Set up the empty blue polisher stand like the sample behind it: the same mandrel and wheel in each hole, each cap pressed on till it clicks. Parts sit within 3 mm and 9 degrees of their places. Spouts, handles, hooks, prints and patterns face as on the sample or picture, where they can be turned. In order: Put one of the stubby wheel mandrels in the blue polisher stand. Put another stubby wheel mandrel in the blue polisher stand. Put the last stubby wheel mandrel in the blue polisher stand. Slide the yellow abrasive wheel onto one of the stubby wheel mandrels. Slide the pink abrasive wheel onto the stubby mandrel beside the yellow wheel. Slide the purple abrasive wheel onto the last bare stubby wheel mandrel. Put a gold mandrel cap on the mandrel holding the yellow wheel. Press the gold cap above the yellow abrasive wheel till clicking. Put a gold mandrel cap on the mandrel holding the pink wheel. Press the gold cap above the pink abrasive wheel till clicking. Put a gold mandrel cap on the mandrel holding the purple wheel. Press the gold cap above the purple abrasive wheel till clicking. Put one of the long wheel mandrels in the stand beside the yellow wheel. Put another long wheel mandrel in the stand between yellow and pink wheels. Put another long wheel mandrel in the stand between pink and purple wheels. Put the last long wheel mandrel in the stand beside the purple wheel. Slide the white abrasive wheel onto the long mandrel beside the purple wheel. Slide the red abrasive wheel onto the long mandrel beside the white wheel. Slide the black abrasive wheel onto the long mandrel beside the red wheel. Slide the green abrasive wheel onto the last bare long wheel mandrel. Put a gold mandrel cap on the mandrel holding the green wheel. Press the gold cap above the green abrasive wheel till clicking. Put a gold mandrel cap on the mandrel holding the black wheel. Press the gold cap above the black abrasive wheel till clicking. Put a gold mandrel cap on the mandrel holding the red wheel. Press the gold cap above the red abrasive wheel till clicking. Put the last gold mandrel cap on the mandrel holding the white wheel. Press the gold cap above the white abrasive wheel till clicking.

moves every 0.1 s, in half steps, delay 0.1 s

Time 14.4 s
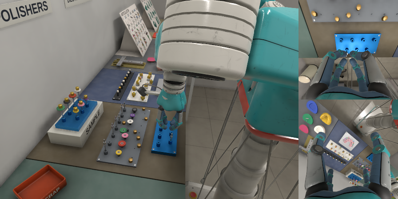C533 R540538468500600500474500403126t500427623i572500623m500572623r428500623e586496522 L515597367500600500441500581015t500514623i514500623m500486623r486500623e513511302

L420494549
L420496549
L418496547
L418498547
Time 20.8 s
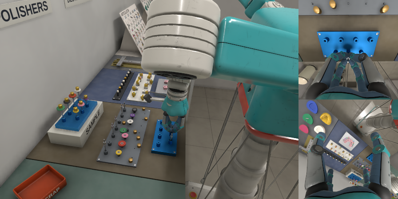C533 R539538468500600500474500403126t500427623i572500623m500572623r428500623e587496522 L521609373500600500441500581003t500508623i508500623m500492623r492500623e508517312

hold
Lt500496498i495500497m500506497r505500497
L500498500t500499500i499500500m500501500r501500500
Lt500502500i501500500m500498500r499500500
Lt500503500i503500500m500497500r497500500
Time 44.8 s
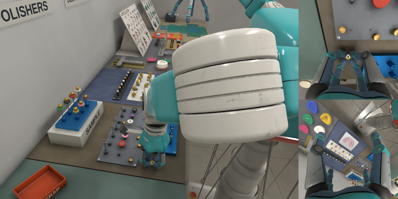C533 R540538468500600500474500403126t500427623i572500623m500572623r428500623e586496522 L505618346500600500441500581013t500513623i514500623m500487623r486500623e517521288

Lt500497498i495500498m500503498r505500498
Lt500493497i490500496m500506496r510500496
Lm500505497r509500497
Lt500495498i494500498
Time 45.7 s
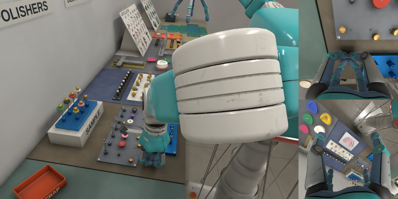C533 R540538468500600500474500403126t500427623i572500623m500572623r428500623e586496522 L505618346500600500441500581005t500509621i510500621m500490621r490500621e517521288

L502472498
L502460500
L502446502
L509428511
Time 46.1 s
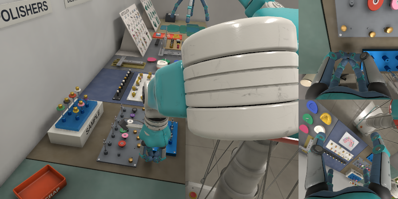C533 R540538468500600500474500403126t500427623i572500623m500572623r428500623e586496522 L505611346500600500441500581004t500509621i510500621m500491621r490500621e518518287

L521420523
L539438545e497464526
L553464563e480474552
L555488565
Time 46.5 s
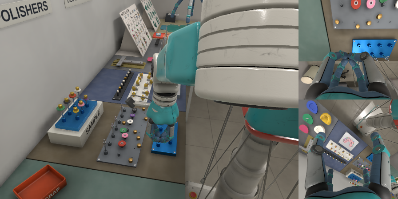C533 R540538468500600500474500403126t500427623i572500623m500572623r428500623e586496522 L511598353500600500441500581004t500509621i510500621m500491621r490500621e520510288

L546502556
L532510538
L520514520
hold
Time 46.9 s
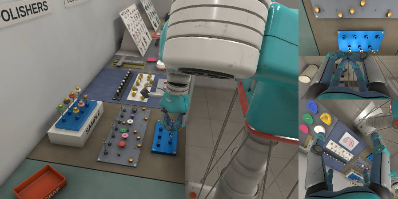C533 R539538468500600500474500403126t500427623i572500623m500572623r428500623e586496522 L519598363500600500441500581004t500509621i510500621m500491621r490500621e514510299

L502502500
hold
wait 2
L502500500
L500504498
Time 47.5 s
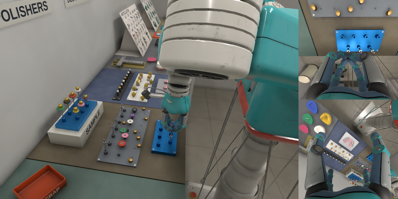C533 R539538468500600500474500403126t500427623i572500623m500572623r428500623e586496522 L520600364500600500441500581004t500509621i510500621m500491621r490500621e513510301

L500508498
L500508498
L502508500
L502508500
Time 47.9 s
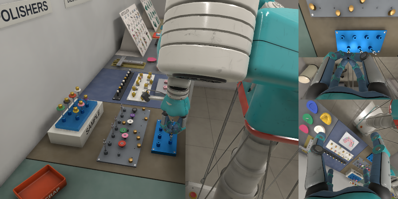C533 R539538468500600500474500403126t500427623i572500623m500572623r428500623e586496522 L519602364500600500441500581004t500509621i510500621m500491621r490500621e513512301

L502508500
L502508500
L502508500
L500508500
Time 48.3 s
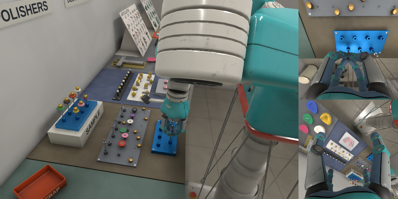C533 R539538468500600500474500403126t500427623i572500623m500572623r428500623e586496522 L520604364500600500441500581004t500509621i510500621m500491621r490500621e512513301

hold
L502500498
hold
hold
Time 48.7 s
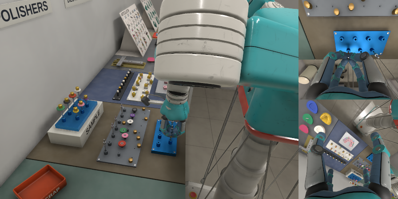C533 R539538468500600500474500403126t500427623i572500623m500572623r428500623e586496522 L519605364500600500441500581004t500509621i510500621m500491621r490500621e512514302

hold
L502500500t500499499i497500498m500503498r502500498
Lt500503501i502500500m500498500r498500500
Lt500508502i507500502m500493502r493500502
L500498500t500509502i509500502m500490502r492500502
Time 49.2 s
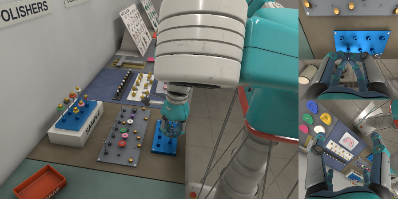C533 R539538468500600500474500403126t500427623i572500623m500572623r428500623e586496522 L520605364500600500441500581005t500509621i510500621m500491621r490500621e512514302

Li507500502m500492502r493500502
hold
hold
L502494500
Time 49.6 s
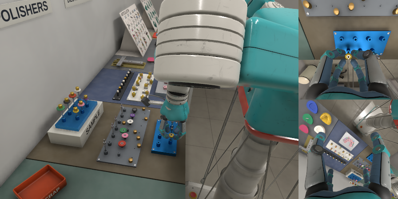C533 R539538468500600500474500403126t500427623i572500623m500572623r428500623e586496522 L519606364500600500441500581022t500518623i518500623m500482623r482500623e512514302

L502490500
L502480498
L500470498t500502500i503500500m500497500r498500500
L488468503500504500500t500503500r497500500e508476499
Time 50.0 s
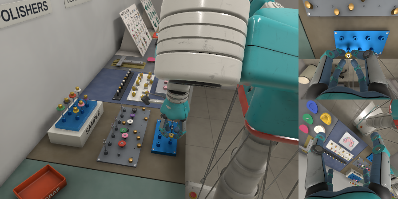C533 R539538468500600500474500403126t500427623i572500623m500572623r428500623e586496522 L520604364500600500441500581023t500518623i518500623m500482623r482500623e512513301

L469472506500508500500i503500500m500497500
L442480509500512500500
L420488513500512500500
L412496514500512500500
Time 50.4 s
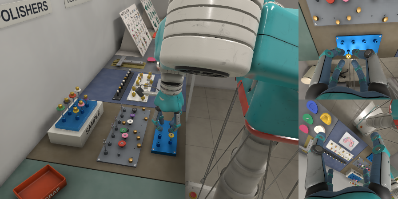C533 R540538468500600500474500403126t500427623i572500623m500572623r428500623e586496522 L512598365500600500445500584028t500521623i521500623m500479623r479500623e514510301

L410498515500512500500
L412504516500512500500
L414512514500512502500
L432528510500512502500
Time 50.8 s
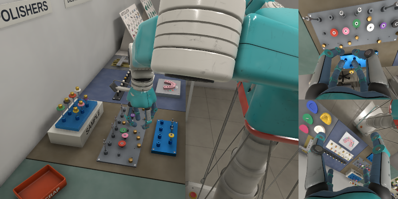C533 R540538468500600500474500403126t500427623i572500623m500572623r428500623e587496522 L493599368501600500453501588029t500521623i521500623m500479623r479500623e511514305

L457540505500510500500
L480538502500510500500e492520517
L494528501500512502500e495514511
L500512502e498508504
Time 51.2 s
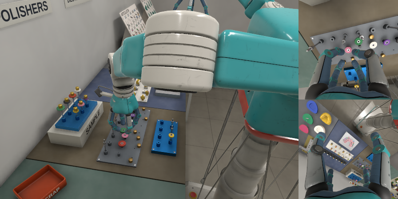C533 R539538468500600500474500403126t500427623i572500623m500572623r428500623e587496522 L482607369501600499460501592029t500521623i521500623m500479623r479500623e508521310

hold
L502498498
hold
hold
L502510500
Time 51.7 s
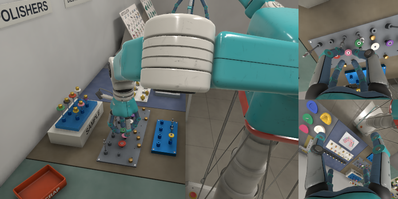C533 R539538468500600500474500403126t500427623i572500623m500572623r428500623e587496522 L482609370500600499463501593029t500521623i521500623m500479623r479500623e508522310

L502522500
L502524498
L500518498
L502514500
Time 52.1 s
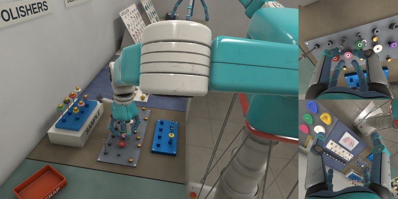C533 R539538468500600500474500403126t500427623i572500623m500572623r428500623e587496522 L482613370500600499463501593029t500521623i521500623m500479623r479500623e507524311

L502508500t500496500i496500500m500504500r504500500
Lt500495500i495500500m500505500r505500500
Lt500495500i495500500m500505500
Lt500495500i494500500m500505500r505500500
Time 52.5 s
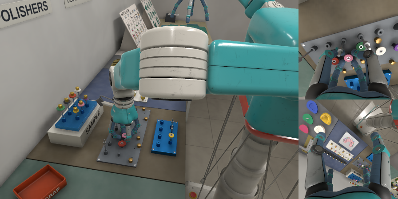C533 R539538468500600500474500403126t500427623i572500623m500572623r428500623e587496522 L482615370500600499463501593024t500518623i519500623m500481623r481500623e507525311

Lt500495500i495500500m500505500r505500500
Lt500499500i494500500m500505500r505500500
L502496500t500498498i497500498m500504498r503500498
L502494500t500495497i493500496m500507496r507500496
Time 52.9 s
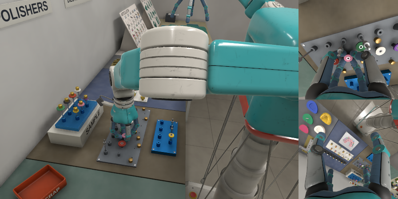C533 R539538468500600500474500403126t500427623i572500623m500572623r428500623e587496522 L482615370500600499463501593017t500515624i515500624m500484624r484500624e507525311

L502488500
L502478500i494500497r506500497
L502464498500496500500
L508452499500492500500
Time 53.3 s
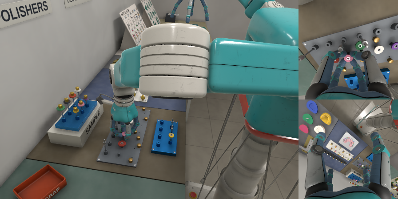C533 R539538468500600500474500403126t500427623i572500623m500572623r428500623e587496522 L482613370500600500463500593016t500515623i514500623m500485623r485500623e507524311

L528436501500488500500
L552430504500488500500
L578450507500488500500e514458488
L596478507500488500500e511466493
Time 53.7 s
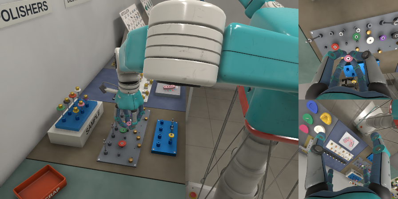C533 R539538468500600500474500403126t500427623i572500623m500572623r428500623e587496522 L487600370500600500456500590016t500515623i514500623m500485623r485500623e509516308

L604492508500490500500e508474503
L602498508500490498500
L594504507500488498500
L578506505500488500500
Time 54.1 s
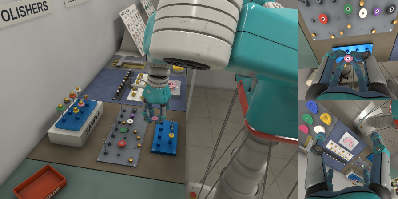C533 R539538468500600500474500403126t500427623i572500623m500572623r428500623e586496522 L506598372499600500450500587016t500515623i514500623m500485623r485500623e511510308

L552510504500488500500
L530512502500488498500
L514508500
hold
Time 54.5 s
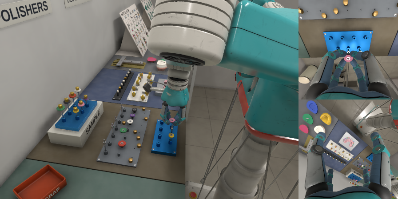C533 R540538468500600500474500403126t500427623i572500623m500572623r428500623e586496522 L521600373500600500442500581016t500515623i514500623m500485623r485500623e510511311

hold
hold
L500498500
hold
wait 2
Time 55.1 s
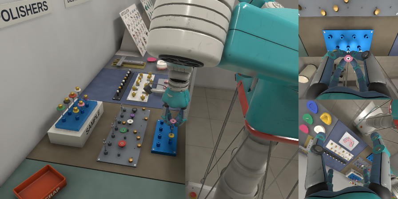C533 R539538468500600500474500403126t500427623i572500623m500572623r428500623e586496522 L521601373500600500441500581016t500515623i514500623m500485623r485500623e510511311

L502500500
L500504500
L500506500
L500508500
L500508500
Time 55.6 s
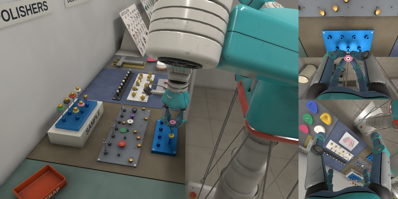C533 R539538468500600500474500403126t500427623i572500623m500572623r428500623e586496522 L521602373501600500441501581016t500515623i514500623m500485623r485500623e510512311

L502506500
L502506500
L502508498
L502508498
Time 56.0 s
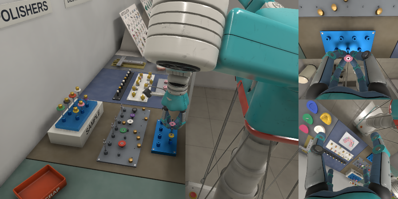C533 R539538468500600500474500403126t500427623i572500623m500572623r428500623e586496522 L521604373501600500441500581016t500515623i514500623m500485623r485500623e509513312

L502508500
L500508500
L500506500
L500504498
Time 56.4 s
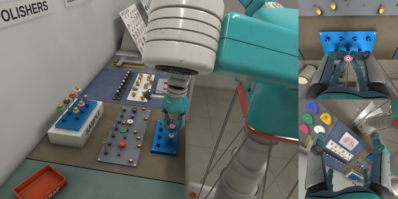C533 R539538468500600500474500403126t500427623i572500623m500572623r428500623e586496522 L521607373501600500441501581016t500515623i514500623m500485623r485500623e509515312

hold
L502498500
hold
hold
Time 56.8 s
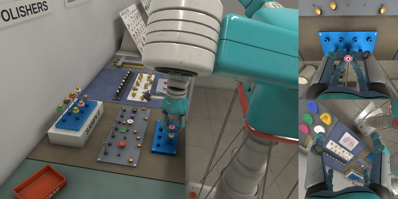C533 R539538468500600500474500403126t500427623i572500623m500572623r428500623e586496522 L521607373501600500441501581016t500515623i514500623m500485623r485500623e509516312

Lt500498500i497500499m500503499r503500499
L500500498t500499500i499500500m500501500r501500500
Lt500501500i502500500m500498500r498500500
Lt500503500i503500500m500497500r497500500
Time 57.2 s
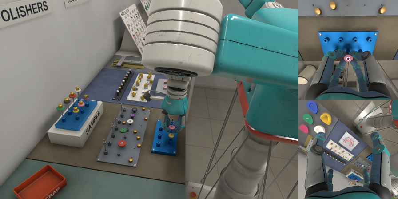C533 R540538468500600500474500403126t500427623i572500623m500572623r428500623e586496522 L521607373500600500441500581017t500515624i515500624m500484624r484500623e509516312

L502498500t500504500i504500500m500496500r496500500
Lt500504500i504500500r496500500
Lr498500500
hold
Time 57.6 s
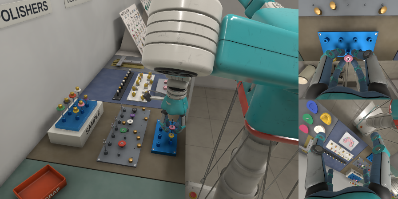C533 R539538468500600500474500403126t500427623i572500623m500572623r428500623e586496522 L521608373500600500441500581025t500519624i519500624m500481624r480500623e508516312

hold
hold
hold
hold
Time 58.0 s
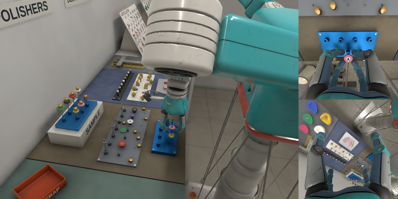C533 R539538468500600500474500403126t500427623i572500623m500572623r428500623e586496522 L521608373501600500441500581027t500520624i520500623m500480624r480500623e508516312

hold
hold
hold
L502494500
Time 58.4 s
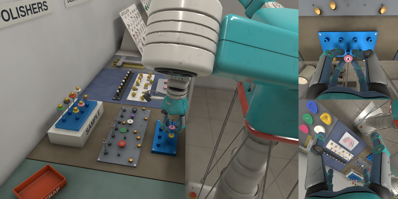C533 R539538468500600500474500403126t500427623i572500623m500572623r428500623e586496522 L521608373501600500441500581027t500520624i520500624m500480624r480500623e508516312

L502488500
L502478500e504482498
L498470500t500499500
L487464509
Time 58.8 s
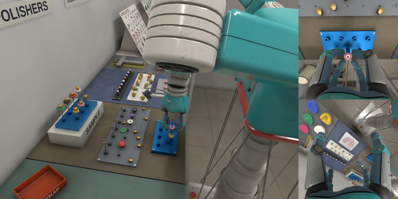C533 R539537468500600500474500403126t500427623i572500623m500572623r428500623e586496522 L521604373500600500441500581027t500520624i520500624m500480624r480500623e509514312

L471466523
L447476540
L429486552
L421494555
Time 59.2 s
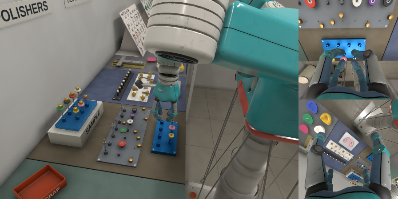C533 R540538468500600500474500403126t500427623i572500623m500572623r428500623e586496522 L512599380501600500441501581026t500519624i520500624m500480624r480500623e509511314

L419498557
L421502557
L425508554e493526558
L438524543
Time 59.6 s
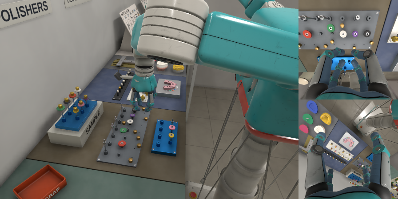C533 R539538468500600500474500403126t500427623i572500623m500572623r428500623e586496522 L494600392501600499441501581026t500519624i520500624m500480624r480500623e507517325

L458538529
L478538514
L491526505
L500512502
